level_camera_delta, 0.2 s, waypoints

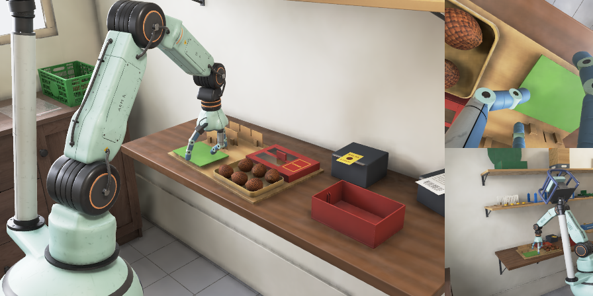R -58 625 1360, 0 100 0, -61 0 79, 98, tips 0 8 137, 71 41 147, -71 41 147. Base. Camera 675, -2 41 91, 100 5 0

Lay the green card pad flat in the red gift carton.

R501513508500500500501t500500500
